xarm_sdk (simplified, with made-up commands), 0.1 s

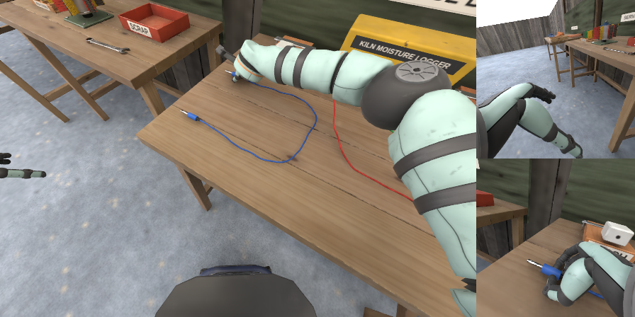R 795 -19 1, 34 44 -83, 83 -55 5, 4, tips 15 26 89, 16 48 91, 6 37 59. L 427 431 51, 54 -21 -81, -39 -92 -3, 81, tips 13 10 103, 18 -89 104, 3 -89 105. Base. Camera 249 -1 357, 52 -3 -85, -3 -100 1
right.set_servo_cartesian([794.6, -18.7, 0.9, 176.5, -33.4, 58.5])
right.set_gripper_position(39)
right.move_thumb(14.7, 26.4, 89.4)
right.move_index(16.2, 48.4, 90.9)
right.move_middle(5.6, 36.9, 59.2)
left.set_servo_cartesian([427.0, 431.0, 51.1, -178.2, -35.5, -24.2])
left.set_gripper_position(850)
left.move_thumb(12.7, 10.3, 103.3)
left.move_index(17.8, -89.0, 104.3)
left.move_middle(3.4, -89.5, 105.3)
base.move(0.0, 0.0, 0.0)

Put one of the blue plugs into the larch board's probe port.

right.set_servo_cartesian([794.1, -18.7, 10.2, 176.5, -33.4, 58.5])
right.set_gripper_position(0)
right.move_thumb(15.6, 35.9, 85.8)
right.move_index(17.2, 39.4, 86.5)
right.move_middle(5.6, 36.9, 56.5)
left.set_servo_cartesian([427.0, 431.1, 51.0, -178.2, -35.5, -24.2])
base.move(0.1, 0.0, 0.0)
